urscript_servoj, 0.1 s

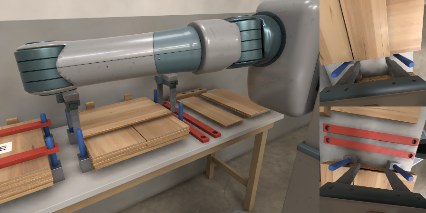R joints 81 -6 -91 84 -99 90 0, 519 173 113, 0 -3 -100, -100 -1 0, 96. L joints 77 79 -86 96 -95 82 -72, 513 597 113, 0 2 -100, -100 -1 0, 97. Torso joints 678. Base. Camera -312 680 524, 80 -45 -39, -50 -87 -2
servoj([1.4144, -0.1126, -1.5944, 1.4675, -1.7295, 1.5767, -0.0006]) # right
rq_move(64) # right
servoj([1.3380, 1.3756, -1.5002, 1.6692, -1.6573, 1.4268, -1.2563]) # left
rq_move(62) # left
set_torso([0.678])
set_base([0.000, 0.000, 0.0000])

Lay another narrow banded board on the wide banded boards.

servoj([1.4032, -0.1139, -1.5928, 1.4532, -1.7395, 1.5510, -0.0106]) # right
rq_move(65) # right
servoj([1.3287, 1.3608, -1.5002, 1.6557, -1.6414, 1.4084, -1.2633]) # left
rq_move(63) # left
set_base([0.000, 0.000, 0.0001])
